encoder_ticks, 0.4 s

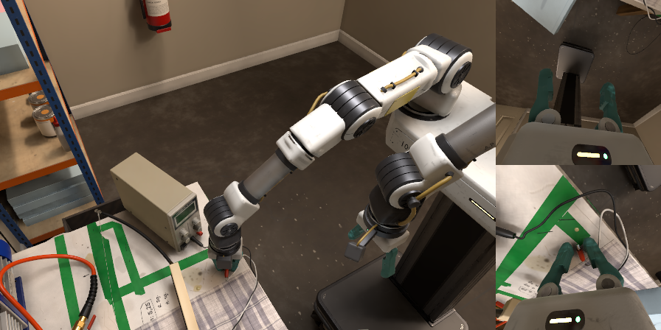R joints -9 83 -15 48 19 51 115, 595 -160 14, 0 0 -100, -86 50 0, 16. L joints -16 20 6 117 -3 42 24, 399 47 220, 0 0 -100, 0 -100 0, 72. Torso joints 791. Camera 766 251 823, -33 -60 -73, -88 48 0
1948,2991,1879,2597,2266,2624,3355,16,1870,2280,2120,3384,2010,2531,2321,72,791

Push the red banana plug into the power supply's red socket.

1940,3019,1875,2540,2265,2651,3378,16,1871,2280,2120,3383,2011,2532,2319,72,791
